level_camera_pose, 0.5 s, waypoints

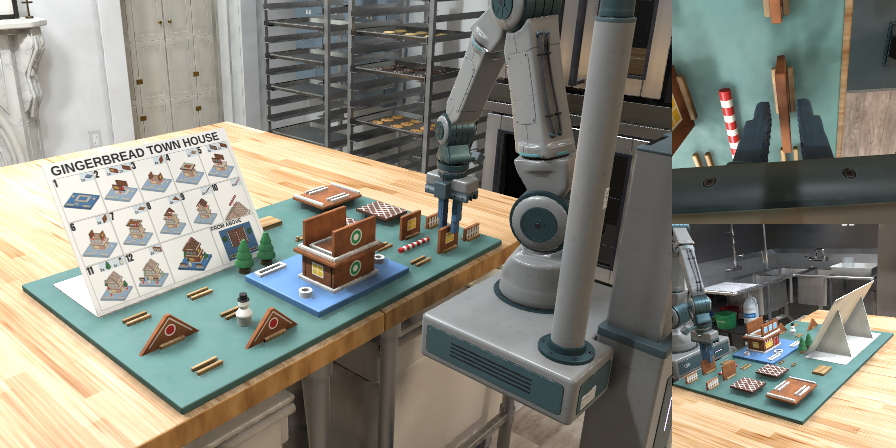R 258 573 1422, 0 100 0, 72 0 -69, 22. Base. Camera 1547, 0 37 93, 100 0 0
R564643605500600500572500431022 B500500500

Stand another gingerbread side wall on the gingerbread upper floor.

R564646606500600500571500430022
